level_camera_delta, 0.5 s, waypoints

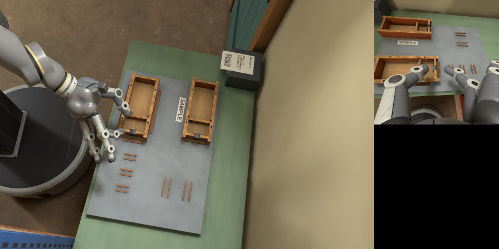R -112 840 340, 68 70 -20, -22 -6 -97, 38, tips 0 -32 176, 30 123 159, 0 30 178, -30 124 158. Base. Camera 969, 9 93 37, 100 -9 0

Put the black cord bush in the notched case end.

R474480506500499500501t500499500i500502498m500500500r500501499 B500500500
